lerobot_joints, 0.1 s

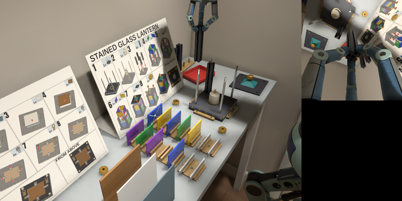R joints 10 1 99 2 68 -1, 414 -70 1083, 3 -1 -100, 99 -17 3, 17, tips 0 -13 145, 16 8 147, -16 8 147. Torso joints 216. Base. Camera 158 774 1396, 39 -71 -58, -89 -46 -3
{"j1.pos": 9.9, "j2.pos": 1.4, "j3.pos": 99.0, "j4.pos": 1.5, "j5.pos": 68.0, "j6.pos": -0.8, "grip.pos": 12, "thumb_x.pos": 0.0, "thumb_y.pos": -13.3, "thumb_z.pos": 145.3, "index_x.pos": 15.8, "index_y.pos": 8.5, "index_z.pos": 146.6, "middle_x.pos": -16.2, "middle_y.pos": 8.4, "middle_z.pos": 146.5, "t1.pos": 216.0, "forward.pos": 0.0, "left.pos": 0.0, "turn_left.pos": 0.0}

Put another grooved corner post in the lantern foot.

{"j1.pos": 4.6, "j2.pos": -2.0, "j3.pos": 100.4, "j4.pos": 0.9, "j5.pos": 70.2, "j6.pos": 4.7, "grip.pos": 1, "thumb_x.pos": 0.0, "thumb_y.pos": -2.4, "thumb_z.pos": 139.4, "index_x.pos": -5.7, "index_y.pos": -0.4, "index_z.pos": 134.6, "middle_x.pos": 6.8, "middle_y.pos": 1.2, "middle_z.pos": 134.5, "t1.pos": 216.0, "forward.pos": 0.0, "left.pos": 0.1, "turn_left.pos": 0.0}
